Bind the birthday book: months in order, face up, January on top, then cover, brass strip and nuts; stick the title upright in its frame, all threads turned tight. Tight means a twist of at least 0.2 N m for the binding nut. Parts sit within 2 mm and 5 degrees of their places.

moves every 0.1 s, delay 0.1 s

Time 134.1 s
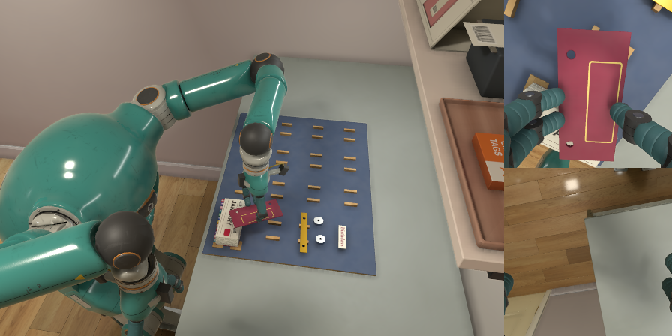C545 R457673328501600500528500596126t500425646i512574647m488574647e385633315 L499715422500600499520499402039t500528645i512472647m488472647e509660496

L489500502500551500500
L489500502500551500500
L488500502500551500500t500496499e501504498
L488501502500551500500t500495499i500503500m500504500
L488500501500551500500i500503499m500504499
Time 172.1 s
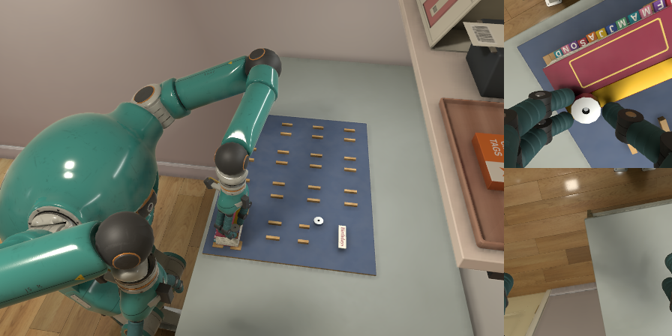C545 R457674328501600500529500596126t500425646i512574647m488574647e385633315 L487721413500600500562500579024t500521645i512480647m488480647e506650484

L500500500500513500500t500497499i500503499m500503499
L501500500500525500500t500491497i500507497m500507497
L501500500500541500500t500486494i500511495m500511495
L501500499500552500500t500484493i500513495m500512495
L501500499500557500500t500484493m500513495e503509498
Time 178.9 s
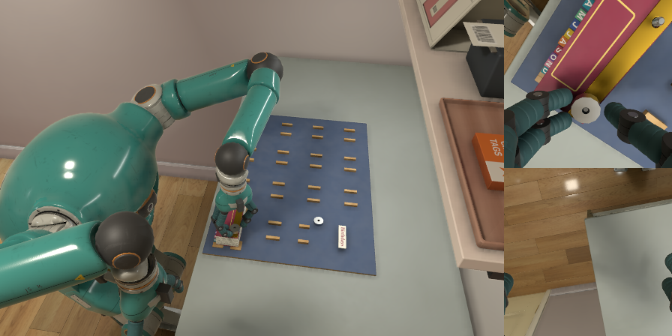C545 R457674328501600500528500596126t500425646i512574647m488574647e385633315 L487721413500600500591500542027t500523646i512479647m488479647e508653484

L500501501t500495500i500505500
Lt500495500i500505500m500506500
Lt500499500i500501500m500502500
L500501500500502500500t500491496i500507497m500509496
L500501500500512500500t500481491i500514494m500516493
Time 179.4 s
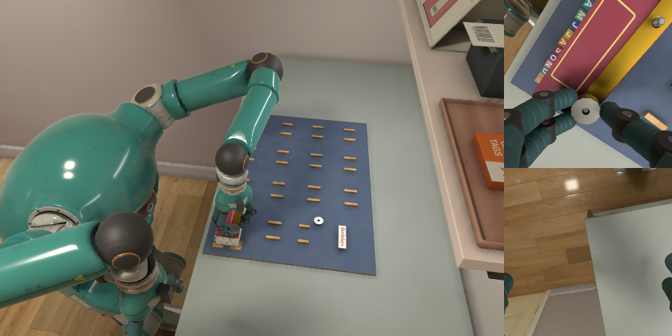C545 R457674328501600500529500596126t500425646i512574647m488574647e385633315 L487722413500600499591500542019t500518646i512483647m488483648e508653485

L500501500500524500500t500475487i500520491m500521490
L501500500500537500500i500519492m500520492
L501500499500548500500t500482492i500514495m500515494e502506499
L500500499500553500500t500484494i500512496m500514495
L500500498500554500500t500484493
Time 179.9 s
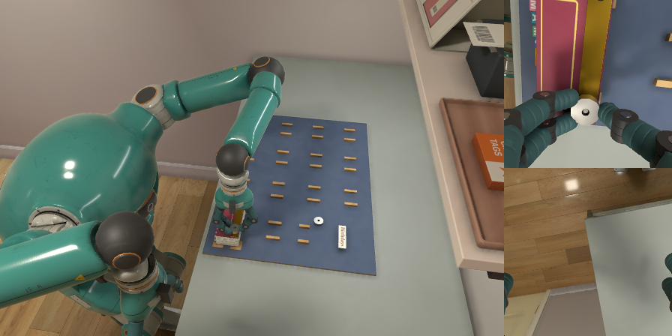C545 R457674328501600500528500596126t500425646i512574647m488574647e385633315 L487722413500600499599500490015t500516645i512484646m488484646e509656485

L500500498500554500500
L500500499500554500500
L500500499500554500500i500513495e502506500
L500500499500554500500
L499500499500554499500
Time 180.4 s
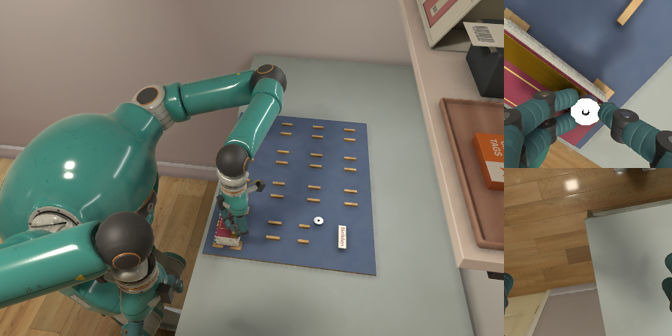C545 R457674328501600500529500596126t500425646i512574647m488574647e385633315 L487722412499600500535500406016t500517645i512484646m488484647e510661484

L499500499499553500500
L499500499500543500500
L500500500500531500500e500501499
L500500500500517500500
hold
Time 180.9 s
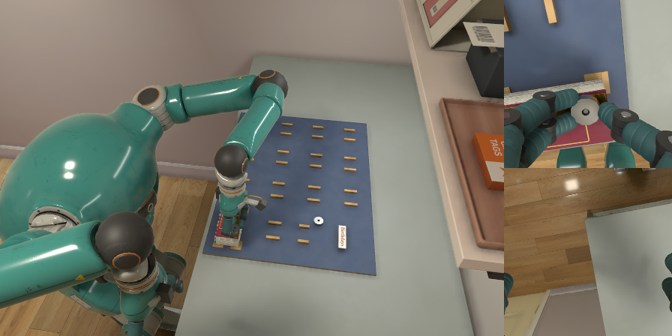C545 R457674328501600500528500596126t500425646i512574647m488574647e385633315 L486722412500600500462500407016t500517645i512484646m488484647e511665483

Lt500481491i500515494m500516493
Lt500479490i500517493m500518492
L500500500500502500500t500477488i500518492m500520491
L500500500500511500500m500519492
L500500500500522500500
L499500500500535500500t500477489
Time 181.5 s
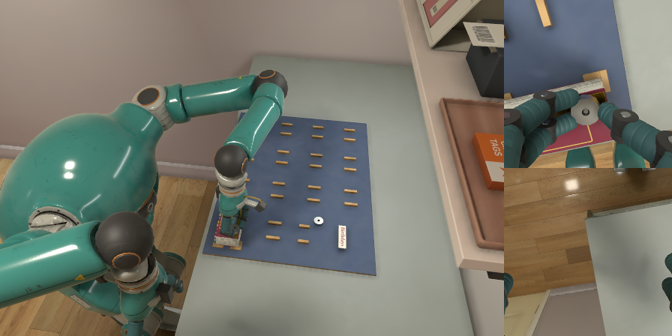C545 R457674328501600500528500596126t500425646i512574647m488574647e385633315 L486722412500600500455500411015t500517645i512484646m488484646e511665483

L499500500500546500500
L499500500500550500500t500480491i500516494m500518493
L499500500500549500500t500484494i500512496m500514495e502506501
L500500501500540500500t500482492i500514495m500516494
L500500500500529500500t500479490i500516493m500518492
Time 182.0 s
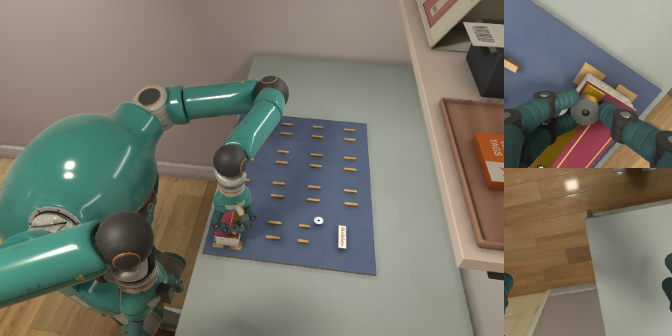C545 R457674328501600500528500596126t500425646i512574647m488574647e385633315 L486722412500600500404500473015t500517645i512484646m488484646e512669482

L500500500500516500500t500477488i500518492m500519491
Lm500519492
Li500517493
hold
L500500500500502500500
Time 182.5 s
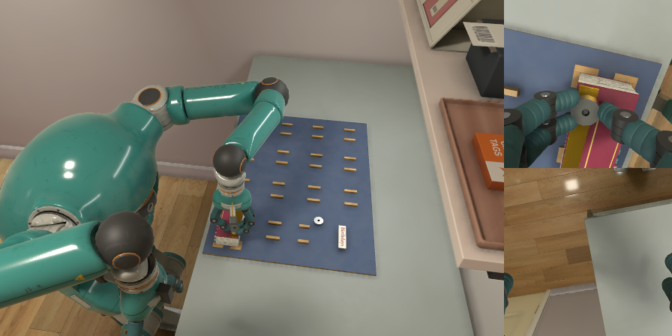C545 R457674328501600500529500596126t500425646i512574647m488574647e385633315 L486722412500600499400500500015t500516645i512485646m488484646e512670482

L500500500500510500500
L500500500500521501500
L500500501500532501500e500502500
L500500501500541500500
L500500501500546500500
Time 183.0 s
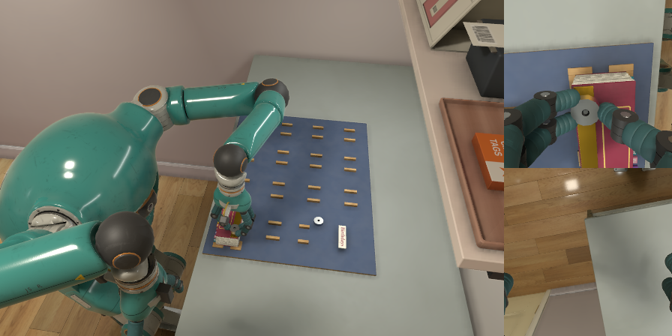C545 R457674328501600500528500596126t500425646i512574647m488574647e385633315 L486722412500600499407500536015t500516644i512485646m488484646e512671482

L500500501500545500500
L500500501500537500500
L500500500500527500500
L500499500500515500500
hold
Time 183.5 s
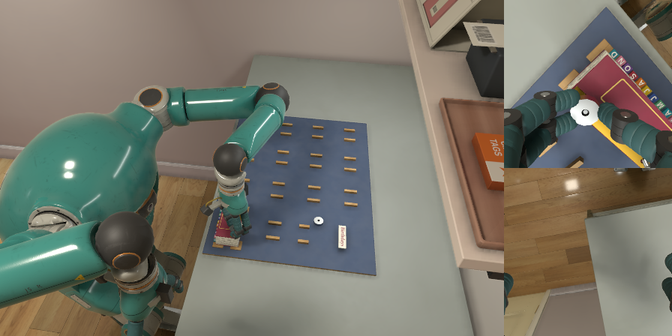C545 R457674328501600500528500596126t500425646i512574647m488574647e385633315 L486722413500600499448501585015t500516644i512485646m488484646e513674482

hold
L500500500500505500500
L500500500500509500500e500497502
L500500500500508500500
L500500500500505500500
